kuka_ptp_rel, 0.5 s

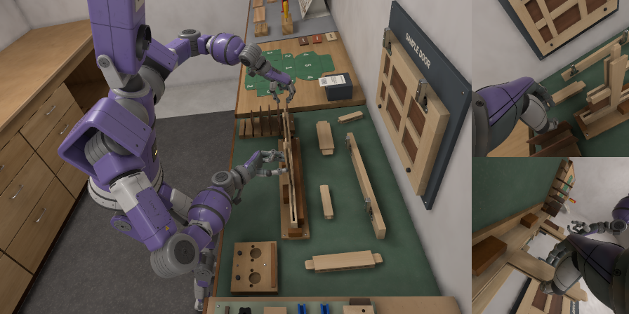R joints 53 40 -81 118 -52 -37 6, 459 13 149, 99 4 -11, -4 100 -1, 41, tips 14 18 124, 23 74 126, 6 74 125, -10 43 57. L joints 64 80 -51 117 59 -56 44, 470 333 193, -2 -6 -100, -100 -2 2, 22, tips 16 -31 123, 24 -69 125, 6 -68 124, -10 -40 65. Torso joints 469. Base. Camera 502 -754 908, -18 72 -67, 98 8 -19

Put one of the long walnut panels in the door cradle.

R: PTP_REL {A1 -1.93, A2 9.24, A3 2.16, A4 17.66, A5 17.05, A6 -13.08, A7 -0.60}
R: GRIP(52.9)
R: SET_thumb({thumb_x 1.0, thumb_y 1.0, thumb_z 0.0})
R: SET_index({index_x 0.0, index_y 1.0, index_z 0.0})
R: SET_middle({middle_x -0.1, middle_y 1.0, middle_z 0.0})
R: SET_ring({ring_x 0.1, ring_y -1.0, ring_z 5.7})
L: PTP_REL {A1 -8.12, A2 7.04, A3 -4.51, A4 -4.97, A5 -2.33, A6 16.34, A7 -4.05}
L: GRIP(28.0)
L: SET_thumb({thumb_x -0.7, thumb_y 10.3, thumb_z 3.3})
L: SET_index({index_x 0.6, index_y -3.5, index_z 1.7})
L: SET_middle({middle_x 0.0, middle_y -3.2, middle_z 2.4})
L: SET_ring({ring_x -0.5, ring_y 0.0, ring_z 2.3})
